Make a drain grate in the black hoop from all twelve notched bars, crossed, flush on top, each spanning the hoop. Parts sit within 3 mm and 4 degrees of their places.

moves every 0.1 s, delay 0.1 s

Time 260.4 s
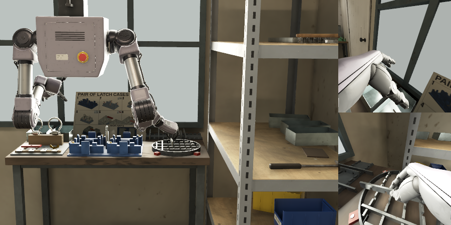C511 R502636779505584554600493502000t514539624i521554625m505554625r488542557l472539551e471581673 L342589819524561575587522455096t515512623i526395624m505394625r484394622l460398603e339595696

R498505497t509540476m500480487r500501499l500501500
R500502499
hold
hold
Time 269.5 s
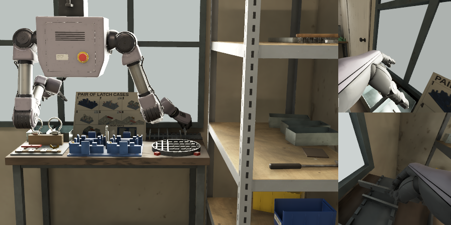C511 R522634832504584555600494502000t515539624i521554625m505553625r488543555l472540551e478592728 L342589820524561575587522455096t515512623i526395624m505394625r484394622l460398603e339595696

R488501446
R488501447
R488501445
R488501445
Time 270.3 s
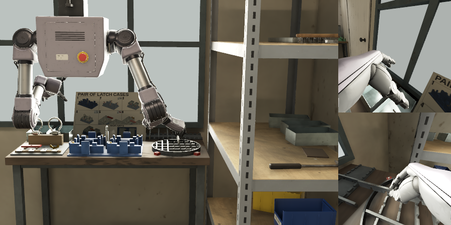C511 R511635787504584555600494502000t515539624i521554625m505553625r488543555l472540551e482582682 L342589819524561575587522455096t515512623i526395624m505394625r484394622l460398603e339595696

R494506472
R496507484
R498507492
hold
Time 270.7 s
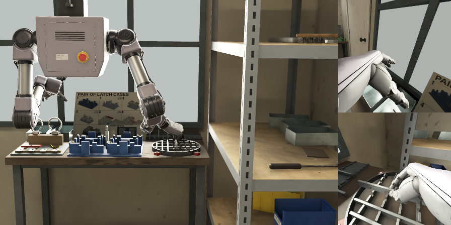C511 R508638777504584555600494502000t515539624i521554625m505553625r488543555l472540551e481577672 L342589819524561575587522455096t515512623i526395624m505394625r484394622l460398603e339595696

R500501499
hold
Rt507539477i498476487
hold
R500500500500501499500
R500501500501501497500
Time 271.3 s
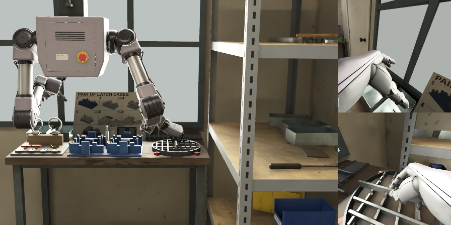C511 R508639776504584555600494502000t515539624i521554625m505553625r488543555l472540551e480577672 L342589819524561575587522455096t515512623i526395624m505394625r484394622l460398603e339595696

R500502500501501497500
R500503500501501498500
R499504500
R498505500500500499500
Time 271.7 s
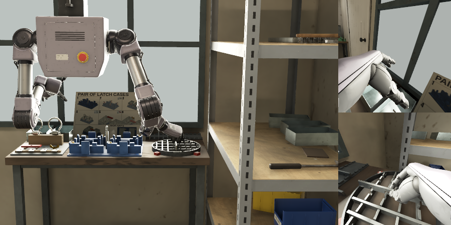C511 R508640776508583555600490500000t515539624i521554625m505553625r488543555l472540551e478578672 L342589819524561575587522455096t515512623i526395624m505394625r484394622l460398603e339595696

R496505500
R494504500
R494504499
R496503499
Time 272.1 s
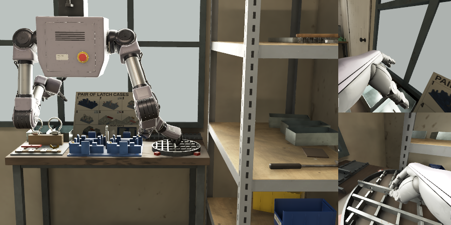C511 R507642776509583555599489500000t515539624i521554625m505553625r488543555l472540551e475580673 L342589819523561575587522455096t515512623i526395624m505394625r484394622l460398603e339595696

R498504500
R499506500
R500508500
R500507500
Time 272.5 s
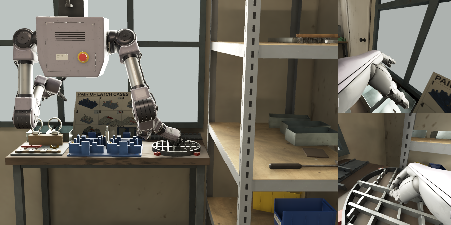C511 R506644776509583555599489500000t515539624i521554625m505553625r488543555l472540551e472581673 L342589819524561575587522455096t515512623i526395624m505394625r484394622l460398603e339595696

R500505500
R500503500
hold
hold
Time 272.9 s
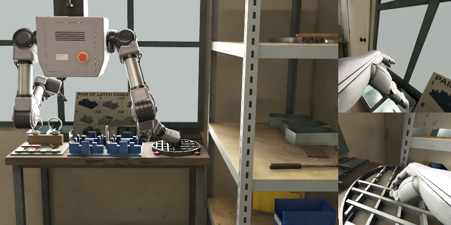C511 R506647776509583555599489500000t515539624i521554625m505553625r488543555l472540551e472582674 L342589819524561575587522455096t515512623i526395624m505394625r484394622l460398603e339595696

R500501499t506531485i498481491m500485491
Rt502511496i499493497m500494497
Rt499500500i500501500m500501500
Rt499500500
Rt499500500i500501500m500501500
Rt500500499
Rt500498499i500502499m500502499
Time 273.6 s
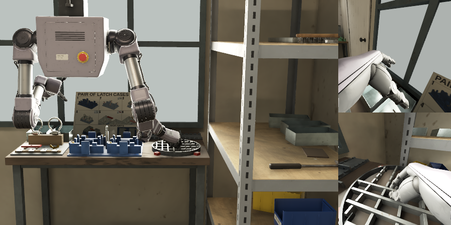C511 R506647776509583556599490500004t515537624i521556625m505555625r488543555l472540551e472582674 L342589819524561575587522455096t515512623i526395624m505394625r484394622l460398603e339595696

Rt500497499i500504499m500504499
Rt500496500i500503500
Rm500501501
R500500500
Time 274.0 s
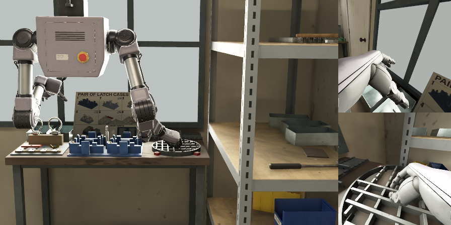C511 R506647776509583555599490500009t515535623i522559625m505559624r488543555l472540551e472582674 L342589819524561575587522455096t515512623i526395624m505394625r484394622l460398603e339595696

R500499500
R500496501t499497500
R500490501
R500483503t499500500m500501499r500499502l500499501
R498478515t500502501m500501500r500499505l500499504
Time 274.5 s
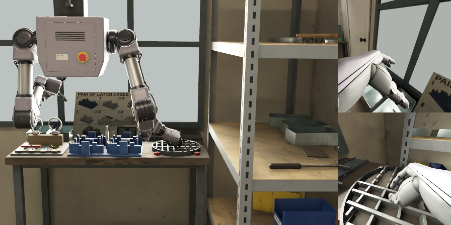C511 R506645776508583555599490500012t515531623i522559625m505558625r488543555l472540551e472581673 L342589819524561575587522455096t515512623i526395624m505394625r484394622l460398603e339595696

R496476530r500499505l501498505
R494483543500500501500m500501500r500499505l500498505
R494492550i500501500r500499505l500499504
R494497553500499501500r500499504l500500503
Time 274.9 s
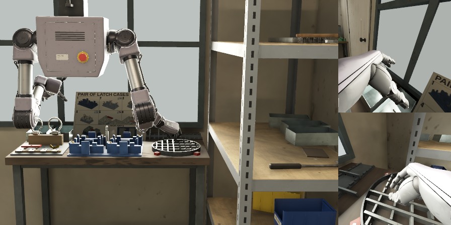C511 R504636787508583555600490500011t514533624i522559625m505559625r488542561l473537556e471586680 L342589819523561576587522455096t515512623i526395624m505394625r484394622l460398603e339595696

R493499553r500499503
R493500554500500501500r500499502
R493500554499500501500
R494499554
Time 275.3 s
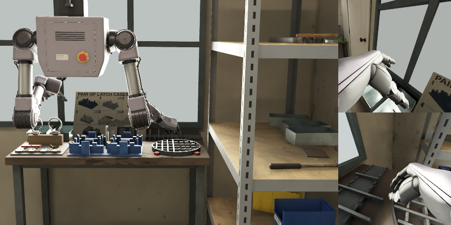C511 R502636810507583555600491501012t514533624i522560625m505560625r489540566l473537559e465595702 L342589819523561576587522455096t515512623i526395624m505394625r484394622l460398603e339595695

R494499552500499501500
R494501549
R494504546500500501500
R495507538
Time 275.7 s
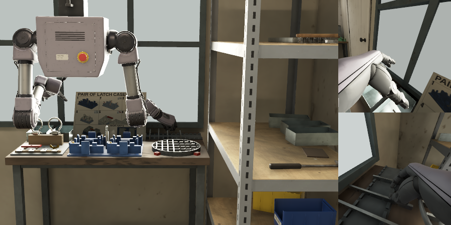C511 R500636832505583555600493502012t514533624i522560625m505560625r489540566l473537559e460597724 L342589819523561576587522455096t515512623i526395624m505394625r484394622l460398603e339595695

R496509529
R499510514
R500509505
R500506500
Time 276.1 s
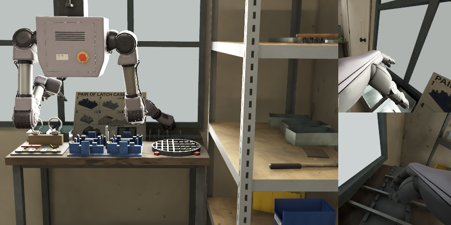C511 R498639845505584555600493502012t514533624i522560625m505560625r489540566l473537559e458595738 L342589820523561576587522455096t515512623i526395624m505394625r484394622l460398603e339595696

hold
hold
hold
R500506500
R500512500
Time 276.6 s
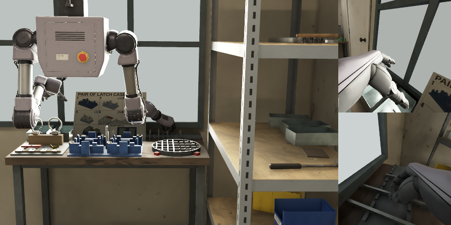C511 R498641845505584555600493502012t514533624i522560625m505560625r489540566l473537559e458595738 L342589819524561575587522455096t515512623i526395624m505394625r484394622l460398603e339595696

R500512500
R500508500
R500505500499499501500
hold
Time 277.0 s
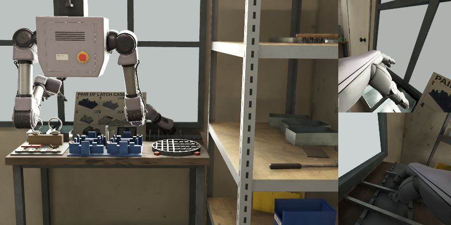C511 R498645845505583555600493502012t514533624i522560625m505560625r489540566l473537559e458595739 L342589819524561575587522455096t515512623i526395624m505394625r484394622l460398603e339595696

R500500500500500500500
Rt501502500i500499500m500499500
Rt501505500i500496500m500496500
Ri500496500
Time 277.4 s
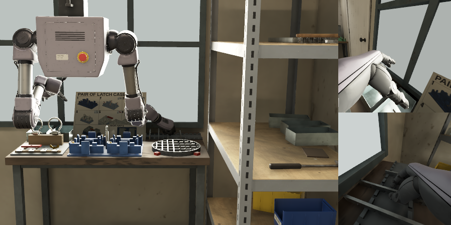C511 R498646845504584554600494502011t515534624i522560625m505559625r489540566l473537559e458595739 L342589819524561575587522455096t515512623i526395624m505394625r484394622l460398603e339595696

Rt500504500i500495500m500496500
Rt500499500i500495500m500496500
Rt500501500i500498500m500500501
Rt502518493i499493496m500493496r500500499l500500499
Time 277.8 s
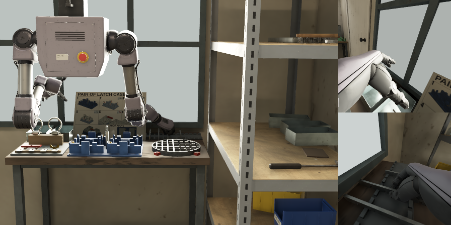C511 R498646845504584554600494502004t515537625i521556626m505555625r489540566l473537559e458595739 L342589819524561575587522455096t515512623i526395624m505394625r484394622l460398603e339595696

Rt504534484i499486493m500487492r500500497l500500498
Rt506543474i498479489m500481487l500500497
Rt506540475r500500497
Ri498478489m500480488r500500497l500500498
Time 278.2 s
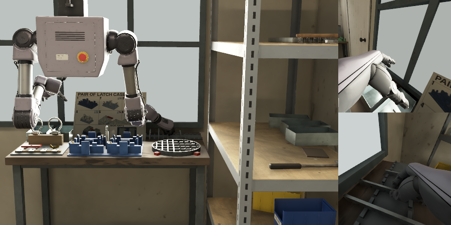C511 R498646845504584554600494502000t515540624i521555625m505554625r489540564l473537557e458595739 L342589819524561575587522455096t515512623i526395624m505394625r484394622l460398603e339595696

R500499500l500500498
R500499499t507539476r500500497l500500498
R500498495
R501496491r500501497l500501498
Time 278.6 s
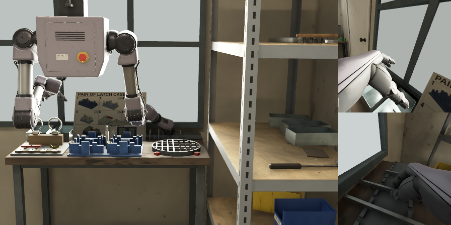C511 R498646845504584554600494502000t515541623i521555625m505554625r489540560l473537554e458595739 L342589819524561575587522455096t515512623i526395624m505394625r484394622l460398603e339595696

R501490490
R501484492
R502476491r500501499l500501499
R503474486
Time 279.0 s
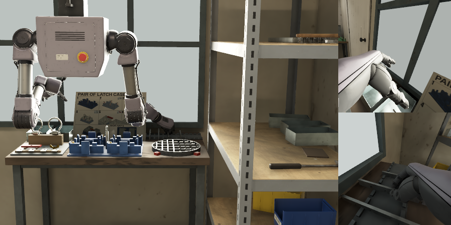C511 R498642841504584554600494502000t515541623i521555625m505554625r488541557l473538553e458596734 L342589819524561575587522455096t515512623i526395624m505394625r484394622l460398603e339595696

R506481472
R509491457r500501499l500501499
R511498447
R512500445
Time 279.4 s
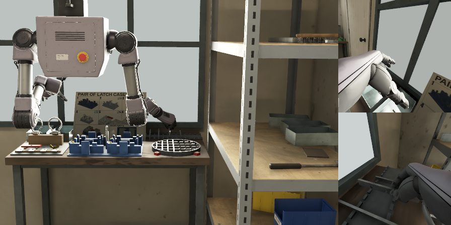C511 R500634830504584554600494502000t515541623i521555625m505555625r488542557l472539552e462597722 L342589820524561575587522455096t515512623i526395624m505394625r484394622l460398603e339595696

R512501445
R512501446
R511501446
R511500447
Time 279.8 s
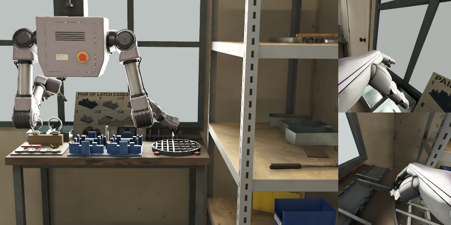C511 R505635806504584554600494502000t515541623i521555625m505554625r488543556l472540551e470593698 L342589819524561575587522455096t515512623i526395624m505394625r484394622l460398603e338595696

R511501449
R510502455
R508504464
R506506472
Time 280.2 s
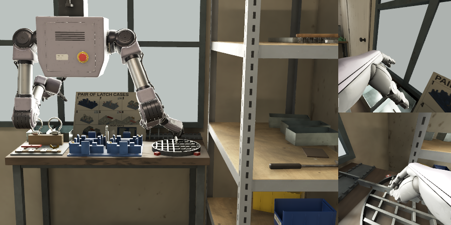C511 R509635785504584555600494502000t515541623i521555625m505554625r488543556l472540551e480581678 L342589819524561575587522455096t515512623i526395624m505394625r484394622l460398603e338595696

R503507484
R502507492
Rt508539476i498477488
R500501499
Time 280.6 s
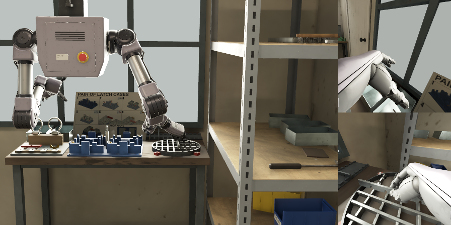C511 R510638777504584555600494502000t515541623i521555625m505554625r488543556l472540551e483576672 L342589819524561575587522455096t515512623i526395624m505394625r484394622l460398603e339595696

hold
hold
R500500500499501498500
R499502501498502497500
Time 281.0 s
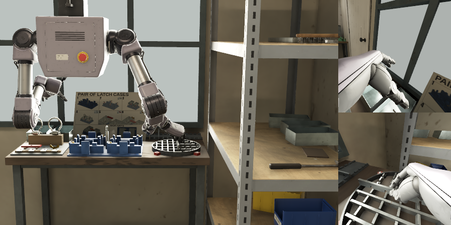C511 R510639776504584554600494502000t515541623i521555625m505554625r488543556l472540551e483576672 L342589819524561575587522455096t515512623i526395624m505394625r484394622l460398603e339595696

R498503501498502497500
R498503501499502497500
R500504500
R501506500500500499500
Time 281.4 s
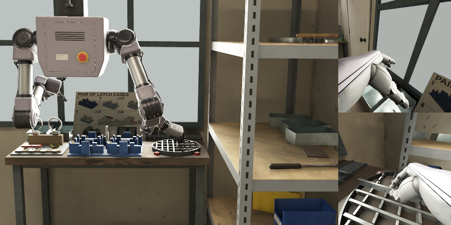C511 R510640777509585552599490500000t515541623i521555625m505554625r488543556l472540551e479579674 L342589819523561575587522455096t515512623i526395624m505394625r484394622l460398603e339595696

R504504500
R507503500
R507503500
R505504500
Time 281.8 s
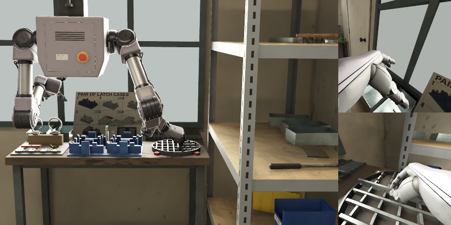C511 R511642776510585552599489500000t515541623i521555625m505554625r488543556l472540551e479579674 L342589819524561575587522455096t515512623i526395624m505394625r484394622l460398603e339595696

R502505500
R501506500
R500507500
R500507500
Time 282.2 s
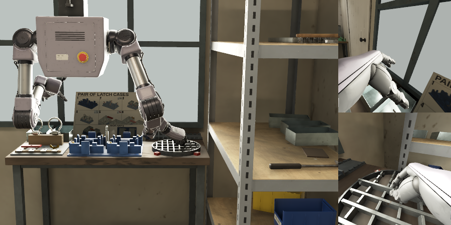C511 R513644776510585552599489500000t515541623i521555625m505554625r488543556l472540551e479580675 L342589819524561575587522455096t515512623i526395624m505394625r484394622l460398603e339595696

R500505500
R500503500
hold
hold
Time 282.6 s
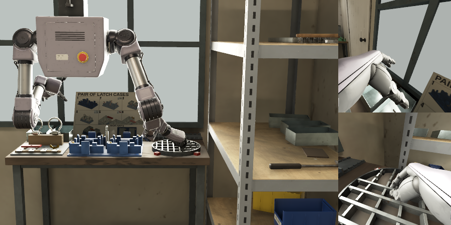C511 R513647777510585552599489500000t515541623i521555625m505554625r488543556l472540551e478581676 L342589819524561575587522455096t515512623i526395624m505394625r484394622l460398603e339595696

R500501500t505530484i499482491m500485491
Rt502511496i499494497m500494497
Rt500499500i500501500m500501500
hold
Ri500501500
Rt500500499m500501500
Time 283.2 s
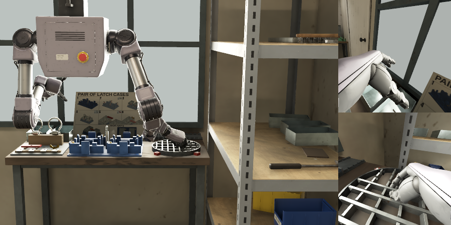C511 R513647777510585552599489500004t515538624i521557625m505556625r488543556l472540551e478581676 L342589819524561575587522455096t515512623i526395624m505394625r484394622l460398603e339595696

Rt500498500i500503500m500503500
Rt500497500i500503500
Rt500497500
R500498500i500499500
R499496500t499497500
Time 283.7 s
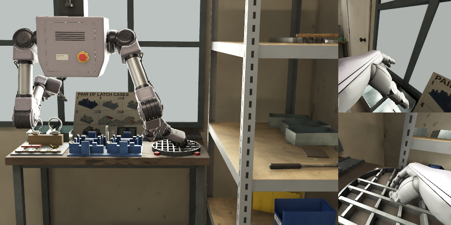C511 R513647777510585552599489500008t516537623i522560625m505559625r488543556l472540551e478581676 L342589819524561575587522455096t515512623i526395624m505394625r484394622l460398603e339595696

R499490500i500499500
R499483503t500499501r500498505l500499504
R495477516500500502500r500498506l501498505
R490476531501500504500i500501500r500498506l501498505
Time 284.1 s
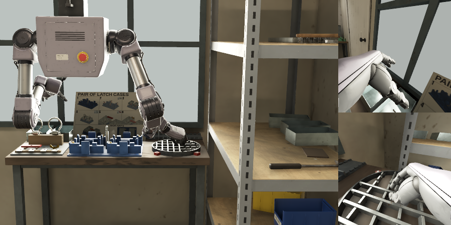C511 R512642777509585552599489500010t515534624i521559625m505559625r488541559l473539553e480580675 L342589819524561575587522455096t515512623i526395624m505394625r484394622l460398603e339595696

R485484543501500506500r500499505l500499504
R482493549501500507500l500500503
R480497552501499507500r500500503
R481499553501499507500l500500501
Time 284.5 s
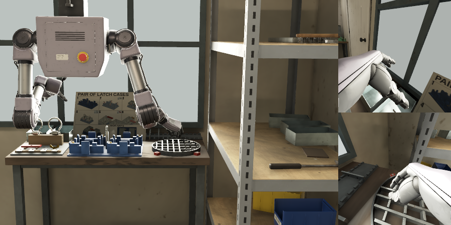C511 R506636796502584554600498500011t515534624i522560625m505559625r489540565l473538558e475587686 L342589819523561575587522455096t515512623i526395624m505394625r484394622l460398603e339595696

R481500553501500508500m500501500l500500501
R481500553501500508500
R481500552501499507500
R482500550501499507500
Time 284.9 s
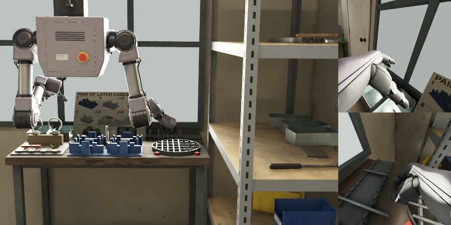C511 R498636819492583555600509501011t515534624i522560625m505560625r489540566l473538559e466595708 L342589820523561576587522455096t515512623i526395624m505394625r484394622l460398603e339595695

R482501550501500507500
R483503546501500506500
R484507537501500505500
R487510527501500504500
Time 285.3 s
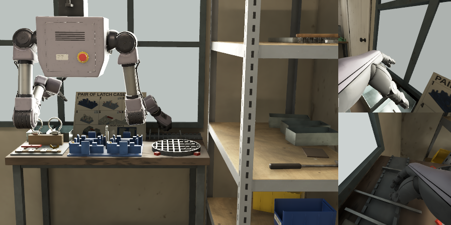C511 R490637839484581556598518502011t515534624i522560625m505560625r489540566l473538559e459597729 L342589820523561576587522455096t515512623i526395624m505394625r484394622l460398603e339595695

R491511515501500503500
R495509506
R498505501
hold
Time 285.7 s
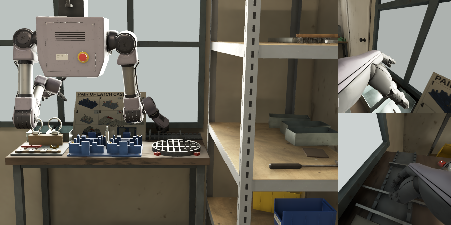C511 R487641845481580557598522502011t515534624i522560625m505560625r489540566l473538559e456596736 L342589819523561575587522455096t515512623i526395624m505394625r484394622l460398603e339595696

hold
hold
hold
R501500499
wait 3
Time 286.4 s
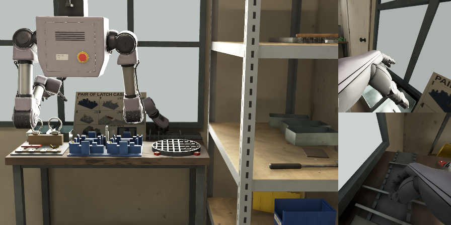C511 R487641845481580557598522502011t515534624i522560625m505560625r489540566l473538559e456596736 L342589819524561575587522455096t515512623i526395624m505394625r484394622l460398603e339595696

R500507500
R499512500
R498512499
R497509499
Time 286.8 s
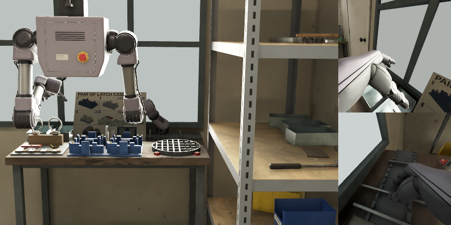C511 R486644845481580557598522502012t516534624i522560625m505560625r489540566l473538559e456596736 L342589819524561575587522455096t515512623i526395624m505394625r484394622l460398603e339595696

hold
hold
hold
Rt500503500i500497500m500497500
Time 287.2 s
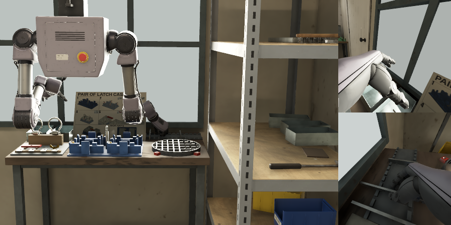C511 R486646844481580557598522502011t515534624i522560625m505560625r489540566l473538559e455596736 L342589819524561575587522455096t515512623i526395624m505394625r484394622l460398603e339595696

R500501500t500505500i500496500m500495500
Ri500496500m500495500
Rt500499500i500496500m500495500
Rt500499500i500496500m500500499
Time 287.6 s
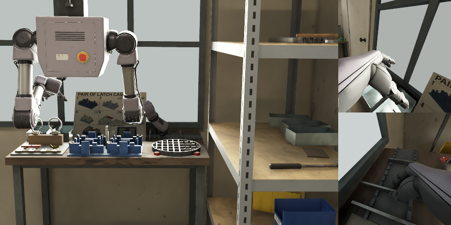C511 R486646844481580557598522502005t515536625i521556625m505556626r489540566l473538559e455596736 L342589819524561575587522455096t515512623i526395624m505394625r484394622l460398603e339595696

Ri500495500m500501499
R500500500t502519494i499494497m500492496r500500499l500500499
Rt504535484i499487493m500484492r500500497l500500497
Rt507544474i498480489m500479488
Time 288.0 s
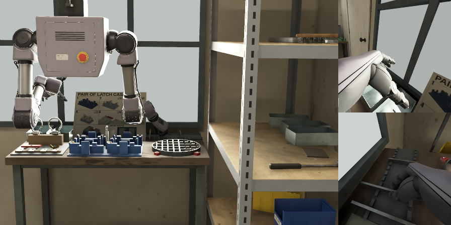C511 R486646844481580557598522502002t515537624i521553625m505554624r489540566l473538559e455596736 L342589819524561575587522455096t515512623i526395624m505394625r484394622l460398603e339595696

Rt506540475i498478488r500500497l500500498
Rt506539476i498477488m500479487r500500497l500500498
Rr500500497l500500498
Rr500500497l500500498
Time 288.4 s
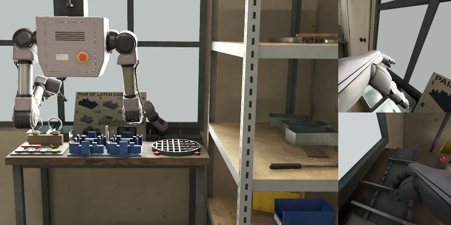C511 R486646844481580557598522502000t515540623i521554625m505554625r489540561l473538556e455596736 L342589819524561575587522455096t515512623i526395624m505394625r484394622l460398603e339595696

hold
R501498498r500501497l500501498
R502495494
R504487493
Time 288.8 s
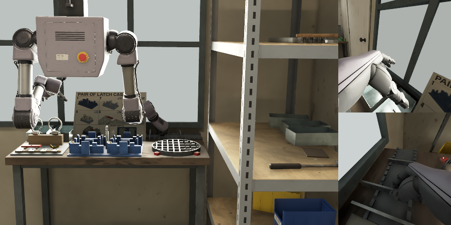C511 R486646844481580557598522502000t515540623i521554625m505554625r488541558l473538553e455596736 L342589819524561575587522455096t515512623i526395624m505394625r484394622l460398603e339595696

R507477496r500501499l500501498
R511473493500500499500
R516477481500500497500
R520486465500500495500m500478487r500501499l500501499
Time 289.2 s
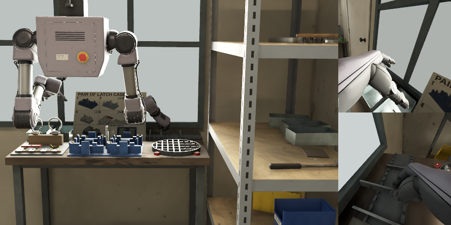C511 R489637841482580557598521501000t515540623i521554625m505554625r488542557l472540551e458596733 L342589820524561576587522455096t515512623i526395624m505394625r484394622l460398603e339595696

R523495453500500494500
R523499450500500494500
R523500449500500494500
R523501449500500494500
